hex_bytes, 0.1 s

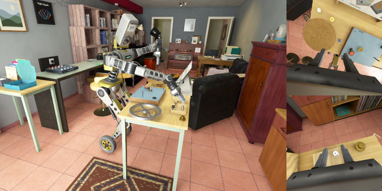R 324 477 1103, 63 75 -22, -33 0 -94, 41. L 163 289 1665, 0 100 0, -19 0 -98, 57. Base. Camera 581, 1 37 93, 100 -2 0

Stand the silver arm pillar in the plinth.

7A880485B8008008009F78008008008008008007A6800800800
